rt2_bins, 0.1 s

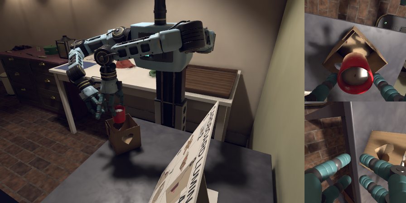R 417 -160 100, 8 60 -80, 10 79 60, 12, tips 19 -14 131, 19 14 131, -19 14 131, -19 -14 131. L 474 -26 182, 0 0 -100, -99 -17 0, 112, tips 18 91 117, 19 -90 116, -19 -33 133, -19 34 133. Base. Camera 992 429 567, -78 -41 -47, -45 89 -3

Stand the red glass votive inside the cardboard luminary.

0 128 128 128 128 128 128 228 128 128 128 128 128 128 128 128 128 128 128 128 128 128 128 128 128 128 0 128 128 128 128 128 128 128 128 128 128 128 128 128 128 128
